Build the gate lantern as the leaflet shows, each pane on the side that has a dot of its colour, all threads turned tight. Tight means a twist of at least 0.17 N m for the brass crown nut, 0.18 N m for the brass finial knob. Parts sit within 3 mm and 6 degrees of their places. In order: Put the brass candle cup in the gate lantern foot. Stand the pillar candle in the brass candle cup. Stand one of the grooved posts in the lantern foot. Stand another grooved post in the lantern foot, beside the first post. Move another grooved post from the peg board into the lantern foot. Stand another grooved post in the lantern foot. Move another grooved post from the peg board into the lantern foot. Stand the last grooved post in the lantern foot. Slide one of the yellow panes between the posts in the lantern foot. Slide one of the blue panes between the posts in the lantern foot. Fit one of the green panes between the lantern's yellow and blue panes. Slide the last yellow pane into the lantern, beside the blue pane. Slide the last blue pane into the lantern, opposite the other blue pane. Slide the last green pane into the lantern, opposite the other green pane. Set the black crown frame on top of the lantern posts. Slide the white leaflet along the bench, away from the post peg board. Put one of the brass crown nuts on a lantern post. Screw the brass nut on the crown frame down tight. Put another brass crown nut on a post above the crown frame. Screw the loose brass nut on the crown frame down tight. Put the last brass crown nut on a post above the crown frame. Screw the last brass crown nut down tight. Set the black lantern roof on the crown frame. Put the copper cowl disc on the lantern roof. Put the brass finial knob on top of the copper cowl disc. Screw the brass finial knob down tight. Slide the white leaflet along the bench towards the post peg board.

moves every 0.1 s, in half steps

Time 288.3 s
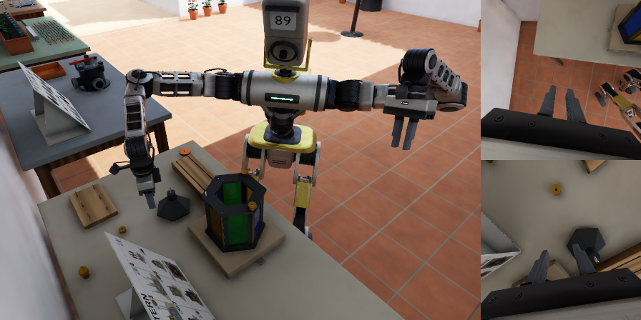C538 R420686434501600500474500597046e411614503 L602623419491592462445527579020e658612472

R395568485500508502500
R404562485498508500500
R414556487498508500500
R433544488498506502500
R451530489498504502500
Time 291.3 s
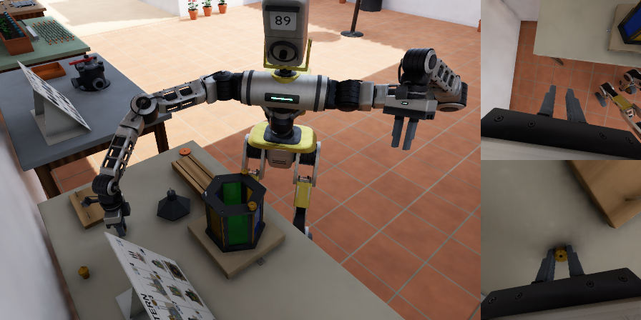C538 R393717430500600500482500598022e415629491 L602623419491592462445527579020e658612472

R516440497500476500500
R528444497500456500500
R540452495500440500500e494472513
R546460496500430500500e496474513
R550464495500424500500e498478509
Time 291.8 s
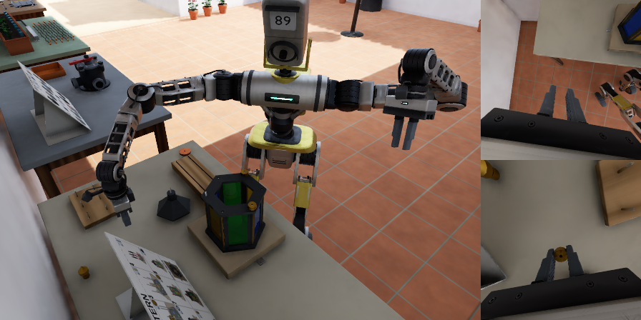C538 R401701428500600500442500582022e413621495 L602623419491592462445527579020e658612472

R550464495502424500500
R550462495502424500500
R550464495500424498500
R548464495500424498500
R550464495500424500500
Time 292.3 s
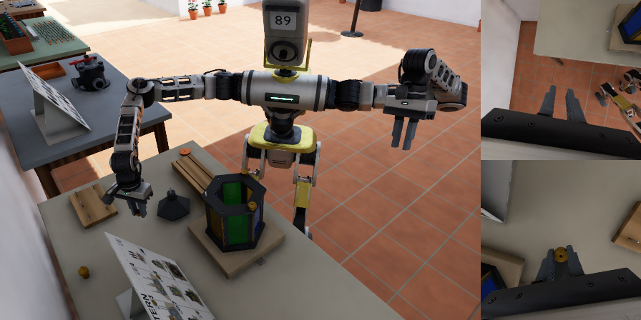C538 R414692427500600500403500524022e412617497 L602623419491592462445527579020e658612472

R550464495500424500500
R550464495500424500500e505484493
R550464495502424500500e507480493
R550464495502424500500e508482488
R550462493500424500500
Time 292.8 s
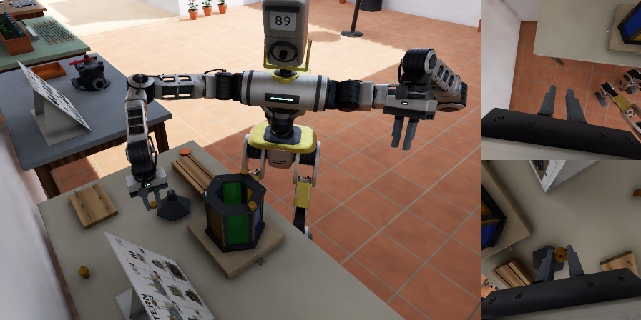C538 R428682426500600500411500454022e414613495 L602623419491592462445527579020e658612472

R548464495500426500500
R548464495500426500500
R550464495500424498500
R550464495500424498500
R550464495502424500500e513482481
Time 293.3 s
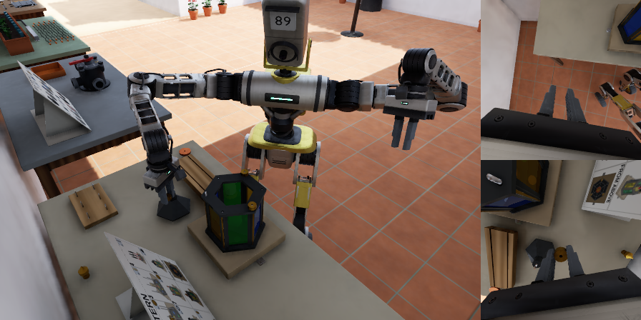C538 R440673425500600500456500410022e416610492 L602623419491592462445527579020e658612472

R550464495500424500500e516478479
R550464495500424500500
R548464495500424500500
R550462493500424500500
R550464495500424500500
